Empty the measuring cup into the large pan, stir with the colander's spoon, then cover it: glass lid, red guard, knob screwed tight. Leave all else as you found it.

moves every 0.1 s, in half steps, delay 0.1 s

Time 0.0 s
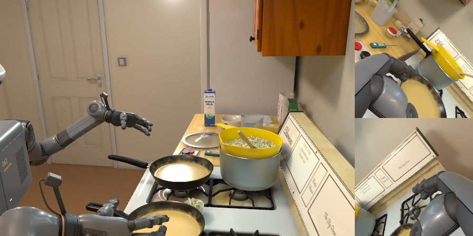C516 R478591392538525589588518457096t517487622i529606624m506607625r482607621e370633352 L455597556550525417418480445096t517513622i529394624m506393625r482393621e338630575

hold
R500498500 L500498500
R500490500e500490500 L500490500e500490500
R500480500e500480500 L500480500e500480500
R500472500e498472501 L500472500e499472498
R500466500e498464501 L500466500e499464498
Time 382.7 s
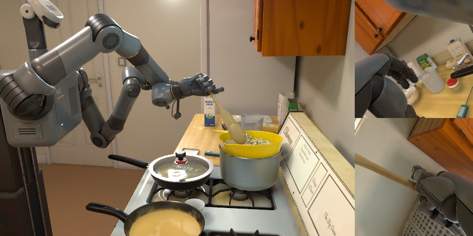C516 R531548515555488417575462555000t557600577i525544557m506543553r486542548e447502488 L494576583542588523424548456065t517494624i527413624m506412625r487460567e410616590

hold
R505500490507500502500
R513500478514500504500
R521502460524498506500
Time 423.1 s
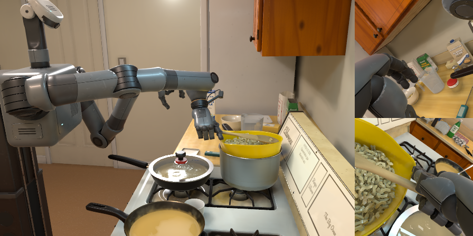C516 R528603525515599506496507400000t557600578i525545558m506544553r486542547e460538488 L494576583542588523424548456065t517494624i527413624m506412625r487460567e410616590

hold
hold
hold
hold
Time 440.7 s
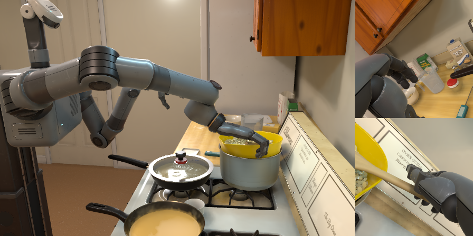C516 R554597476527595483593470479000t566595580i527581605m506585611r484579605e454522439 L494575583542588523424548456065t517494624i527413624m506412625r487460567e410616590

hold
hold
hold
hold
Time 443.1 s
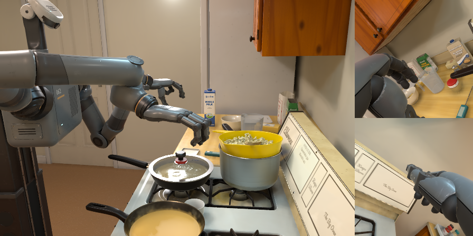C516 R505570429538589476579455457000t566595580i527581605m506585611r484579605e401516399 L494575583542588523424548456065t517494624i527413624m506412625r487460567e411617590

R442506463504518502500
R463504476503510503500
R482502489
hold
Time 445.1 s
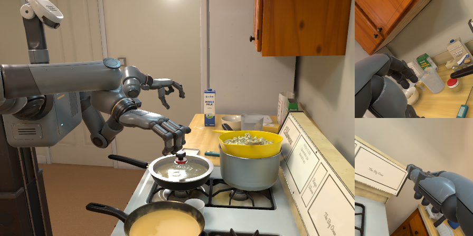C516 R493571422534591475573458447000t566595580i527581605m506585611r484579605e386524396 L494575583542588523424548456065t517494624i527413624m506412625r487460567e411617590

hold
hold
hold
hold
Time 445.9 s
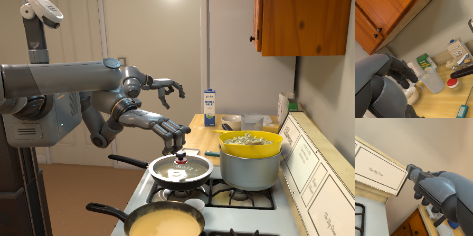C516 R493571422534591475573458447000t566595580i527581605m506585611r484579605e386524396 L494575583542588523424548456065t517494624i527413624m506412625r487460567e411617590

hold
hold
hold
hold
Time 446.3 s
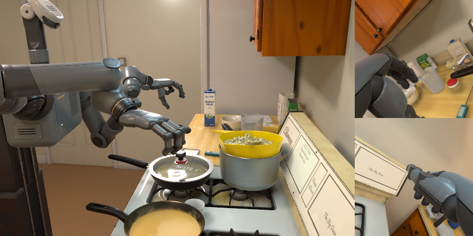C516 R493571422534591475573458447000t566595580i527581605m506585611r484579605e386524396 L494575583542588523424548456065t517494624i527413624m506412625r487460567e411617590

hold
hold
hold
hold
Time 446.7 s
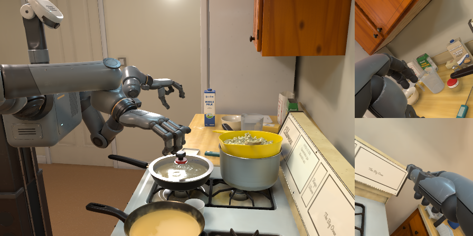C516 R493571422534591475573458447000t566595580i527581605m506585611r484579605e386524396 L494575583542588523424548456065t517494624i527413624m506412625r487460567e411617590

hold
hold
hold
hold
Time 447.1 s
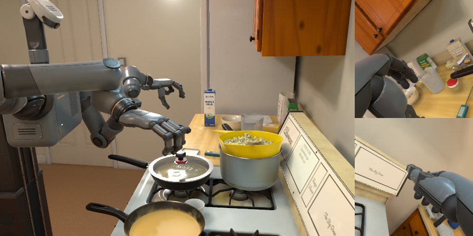C516 R493571422534591475573458447000t566595580i527581605m506585611r484579605e386524396 L494575583542588523424548456065t517494624i527413624m506412625r487460567e411617590

hold
hold
hold
hold
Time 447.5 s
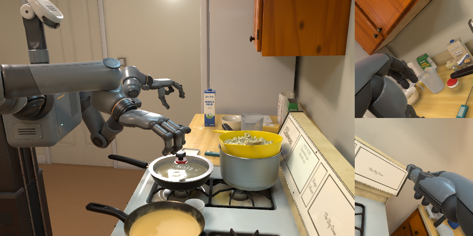C516 R493571422534591475573458447000t566595580i527581605m506585611r484579605e386524396 L494575583542588523424548456065t517494624i527413624m506412625r487460567e411617590

hold
hold
hold
hold
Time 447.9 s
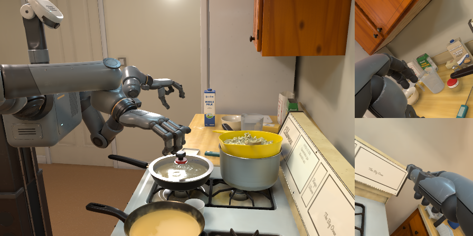C516 R493571422534591475573458447000t566595580i527581605m506585611r484579605e386524396 L494575583542588523424548456065t517494624i527413624m506412625r487460567e411617590

hold
hold
hold
hold
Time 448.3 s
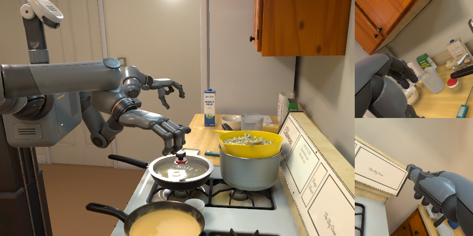C516 R493571422534591475573458447000t566595580i527581605m506585611r484579605e386524396 L494575583542588523424548456065t517494624i527413624m506412625r487460567e411617590

hold
hold
hold
hold
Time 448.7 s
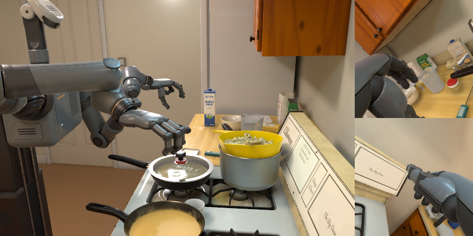C516 R493571422534591475573458447000t566595580i527581605m506585611r484579605e386524396 L494575583542588523424548456065t517494624i527413624m506412625r487460567e411617590

hold
hold
hold
hold
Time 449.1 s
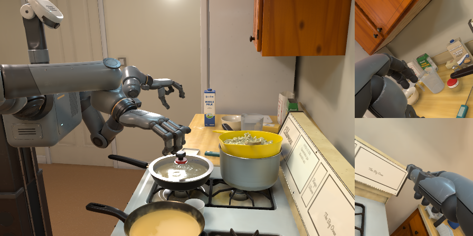C516 R493571422534591475573458447000t566595580i527581605m506585611r484579605e386524396 L494575583542588523424548456065t517494624i527413624m506412625r487460567e411617590

hold
hold
hold
hold
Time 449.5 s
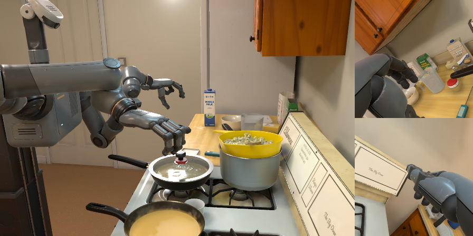C516 R493571422534591475573458447000t566595580i527581605m506585611r484579605e386524396 L494575583542588523424548456065t517494624i527413624m506412625r487460567e411617590

hold
hold
hold
hold
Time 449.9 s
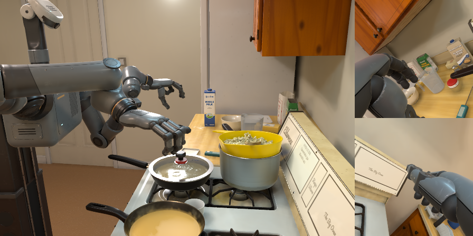C516 R493571422534591475573458447000t566595580i527581605m506585611r484579605e386524396 L494575583542588523424548456065t517494624i527413624m506412625r487460567e411617590

hold
hold
hold
hold
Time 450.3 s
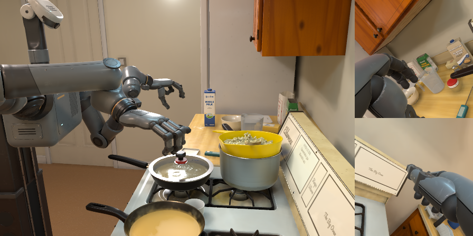C516 R493571422534591475573458447000t566595580i527581605m506585611r484579605e386524396 L494575583542588523424548456065t517494624i527413624m506412625r487460567e411617590

hold
hold
hold
hold
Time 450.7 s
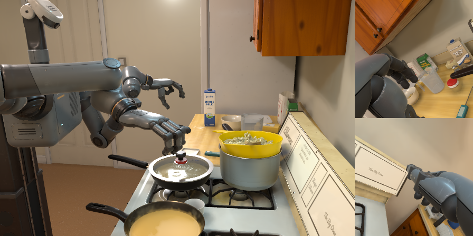C516 R493571422534591475573458447000t566595580i527581605m506585611r484579605e386524396 L494575583542588523424548456065t517494624i527413624m506412625r487460567e411617590

hold
hold
hold
hold
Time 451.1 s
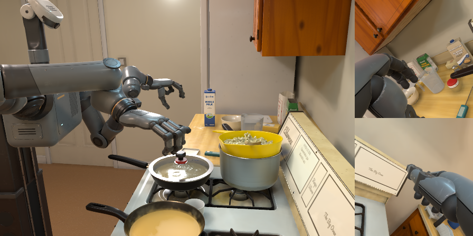C516 R493571422534591475573458447000t566595580i527581605m506585611r484579605e386524396 L494575583542588523424548456065t517494624i527413624m506412625r487460567e411617590

hold
hold
hold
hold
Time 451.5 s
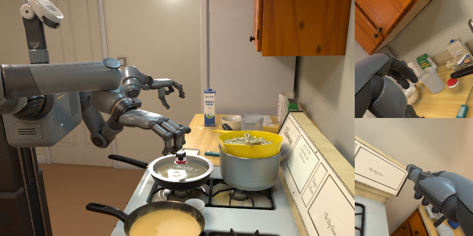C516 R493571422534591475573458447000t566595580i527581605m506585611r484579605e386524396 L494575583542588523424548456065t517494624i527413624m506412625r487460567e411617590

hold
hold
hold
hold
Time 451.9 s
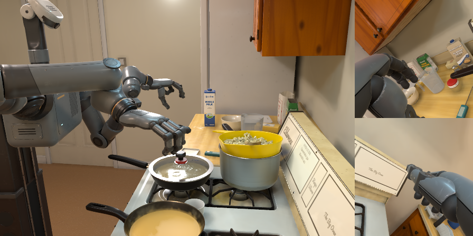C516 R493571422534591475573458447000t566595580i527581605m506585611r484579605e386524396 L494575583542588523424548456065t517494624i527413624m506412625r487460567e411617590

hold
hold
hold
hold
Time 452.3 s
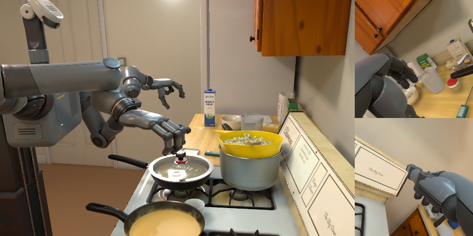C516 R493571422534591475573458447000t566595580i527581605m506585611r484579605e386524396 L494575583542588523424548456065t517494624i527413624m506412625r487460567e411617590

hold
hold
hold
hold
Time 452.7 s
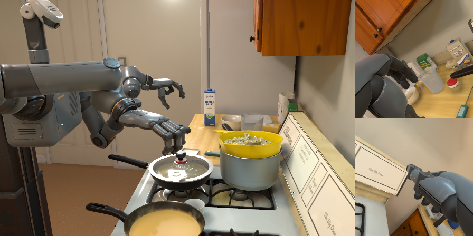C516 R493571422534591475573458447000t566595580i527581605m506585611r484579605e386524396 L494575583542588523424548456065t517494624i527413624m506412625r487460567e411617590

hold
hold
hold
hold
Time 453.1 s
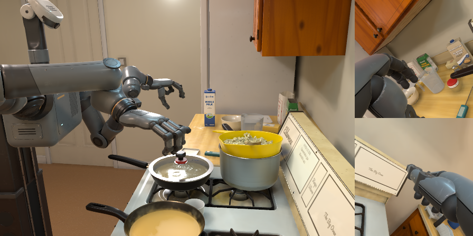C516 R493571422534591475573458447000t566595580i527581605m506585611r484579605e386524396 L494575583542588523424548456065t517494624i527413624m506412625r487460567e411617590

hold
hold
hold
hold
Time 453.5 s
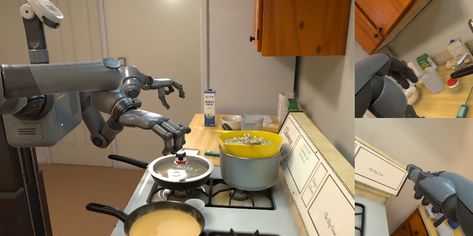C516 R493571422534591475573458447000t566595580i527581605m506585611r484579605e386524396 L494575583542588523424548456065t517494624i527413624m506412625r487460567e411617590

hold
hold
hold
hold
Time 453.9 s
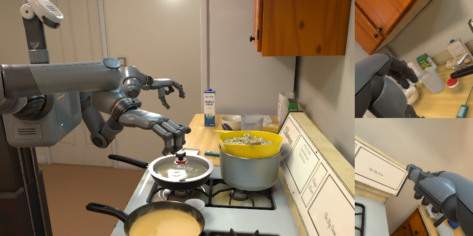C516 R493571422534591475573458447000t566595580i527581605m506585611r484579605e386524396 L494575583542588523424548456065t517494624i527413624m506412625r487460567e411617590

hold
hold
hold
hold
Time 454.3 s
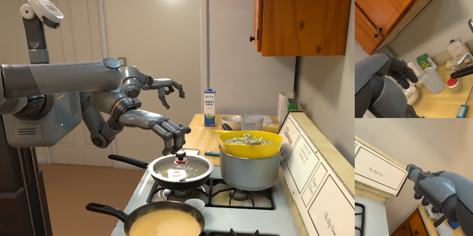C516 R493571422534591475573458447000t566595580i527581605m506585611r484579605e386524396 L494575583542588523424548456065t517494624i527413624m506412625r487460567e411617590

hold
hold
hold
hold
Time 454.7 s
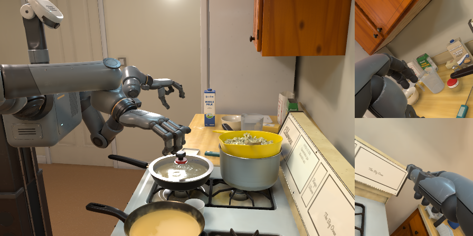C516 R493571422534591475573458447000t566595580i527581605m506585611r484579605e386524396 L494575583542588523424548456065t517494624i527413624m506412625r487460567e411617590

hold
hold
hold
hold
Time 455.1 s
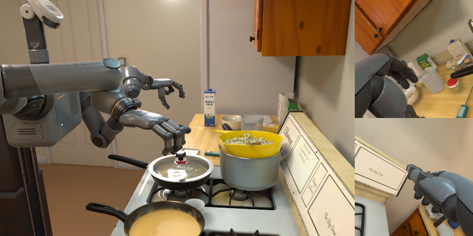C516 R493571422534591475573458447000t566595580i527581605m506585611r484579605e386524396 L494575583542588523424548456065t517494624i527413624m506412625r487460567e411617590

hold
hold
hold
hold
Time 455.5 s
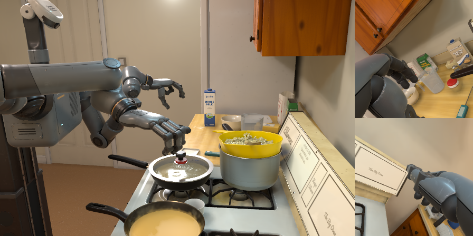C516 R493571422534591475573458447000t566595580i527581605m506585611r484579605e386524396 L494575583542588523424548456065t517494624i527413624m506412625r487460567e411617590

hold
hold
hold
hold
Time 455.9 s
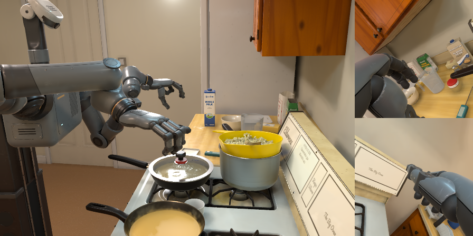C516 R493571422534591475573458447000t566595580i527581605m506585611r484579605e386524396 L494575583542588523424548456065t517494624i527413624m506412625r487460567e411617590

hold
hold
hold
hold
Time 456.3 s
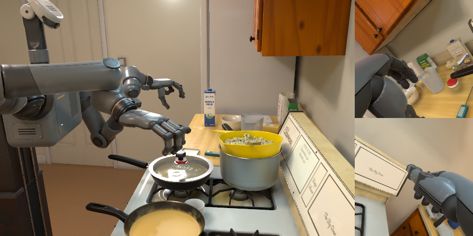C516 R493571422534591475573458447000t566595580i527581605m506585611r484579605e386524396 L494575583542588523424548456065t517494624i527413624m506412625r487460567e411617590

hold
hold
hold
hold
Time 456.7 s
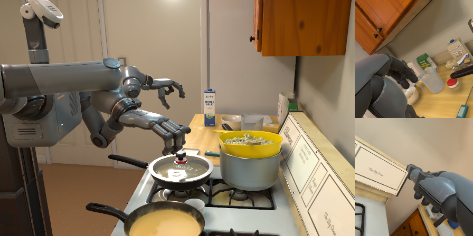C516 R493571422534591475573458447000t566595580i527581605m506585611r484579605e386524396 L494575583542588523424548456065t517494624i527413624m506412625r487460567e411617590

hold
hold
hold
hold
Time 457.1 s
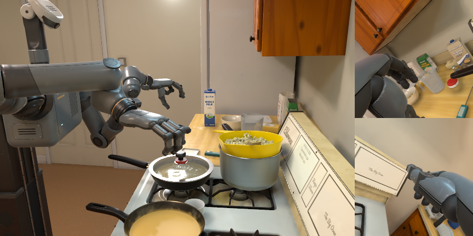C516 R493571422534591475573458447000t566595580i527581605m506585611r484579605e386524396 L494575583542588523424548456065t517494624i527413624m506412625r487460567e411617590

hold
hold
hold
hold
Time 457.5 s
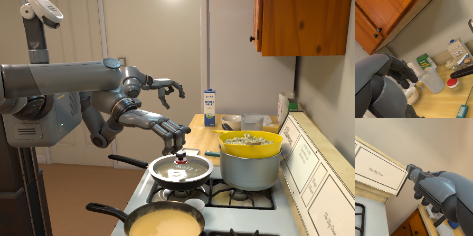C516 R493571422534591475573458447000t566595580i527581605m506585611r484579605e386524396 L494575583542588523424548456065t517494624i527413624m506412625r487460567e411617590

hold
hold
hold
hold
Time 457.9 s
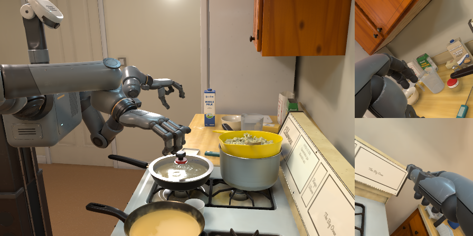C516 R493571422534591475573458447000t566595580i527581605m506585611r484579605e386524396 L494575583542588523424548456065t517494624i527413624m506412625r487460567e411617590

hold
hold
hold
hold
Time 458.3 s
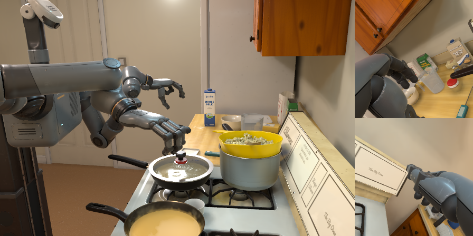C516 R493571422534591475573458447000t566595580i527581605m506585611r484579605e386524396 L494575583542588523424548456065t517494624i527413624m506412625r487460567e411617590

hold
hold
hold
hold
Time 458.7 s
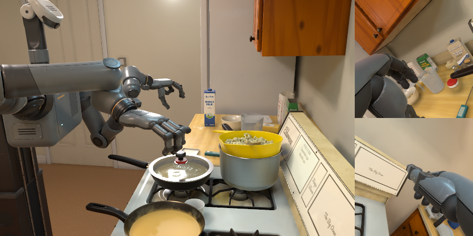C516 R493571422534591475573458447000t566595580i527581605m506585611r484579605e386524396 L494575583542588523424548456065t517494624i527413624m506412625r487460567e411617590

hold
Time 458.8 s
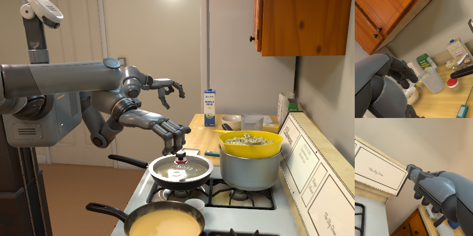C516 R493571422534591475573458447000t566595580i527581605m506585611r484579605e386524396 L494575583542588523424548456065t517494624i527413624m506412625r487460567e411617590

hold
hold
hold
hold
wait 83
done
